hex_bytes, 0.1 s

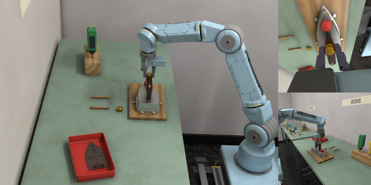R 95 1027 1656, 0 100 1, 100 0 5, 24. Base. Camera 1165, 3 56 83, 100 -6 0

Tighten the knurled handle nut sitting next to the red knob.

81E8088007FB80FA91FFE800800800
